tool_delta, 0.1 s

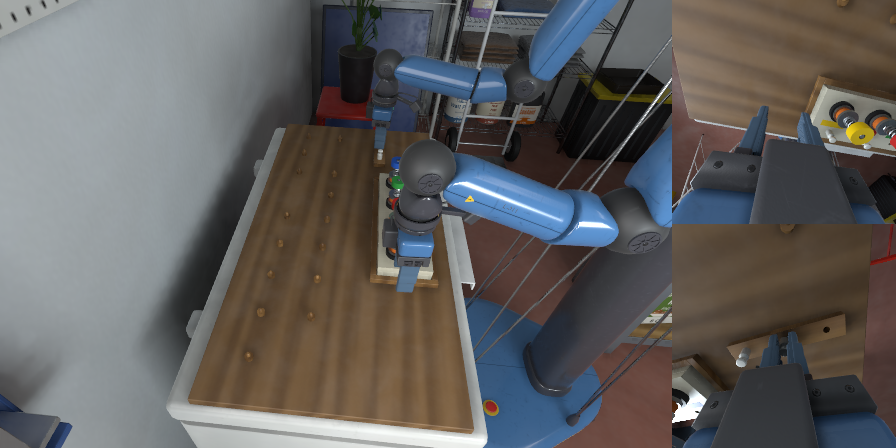R 142 609 991, 0 100 0, 21 0 98, 13. L 131 531 440, 0 100 0, 5 0 100, 44. Base. Camera 654, 2 69 73, 100 -2 0

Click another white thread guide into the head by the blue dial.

R499500492500500500487 L500500500
